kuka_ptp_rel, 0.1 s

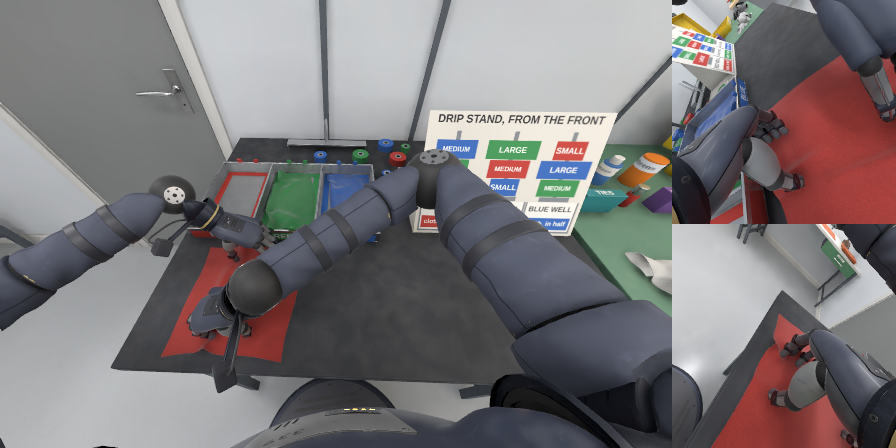R joints 85 0 -103 115 51 -53 50, 284 181 15, 1 0 -100, 20 98 0, 59, tips 15 14 124, 21 81 125, 4 95 125, -13 80 122, -27 78 109. L joints 61 51 -68 104 103 -70 -57, 450 145 14, 0 -1 -100, 20 98 -1, 65, tips 15 1 124, 21 -79 125, 4 -80 125, -13 -80 122, -28 -79 109. Torso joints 638. Base. Head -8 50. Camera 126 -11 505, 64 -9 -77, -14 -99 0

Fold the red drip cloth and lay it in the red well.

R: PTP_REL {A1 -0.06, A2 0.20, A3 -0.07, A4 0.18, A5 -0.12, A6 0.02, A7 0.02}
R: GRIP(53.2)
R: SET_thumb({thumb_x 0.0, thumb_y 2.1, thumb_z 0.0})
R: SET_index({index_x -0.1, index_y -1.1, index_z 0.1})
R: SET_ring({ring_x 0.0, ring_y -1.5, ring_z 0.0})
R: SET_little({little_x 0.0, little_y -2.1, little_z 0.0})
L: PTP_REL {A1 0.01, A2 -0.17, A3 -0.03, A4 0.02, A5 -0.11, A6 0.05, A7 0.18}
L: GRIP(59.0)
L: SET_index({index_x 0.0, index_y 1.2, index_z 0.0})
L: SET_middle({middle_x -0.1, middle_y 1.6, middle_z 0.0})
L: SET_ring({ring_x 0.0, ring_y 1.5, ring_z 0.0})
L: SET_little({little_x 0.0, little_y 1.3, little_z 0.0})
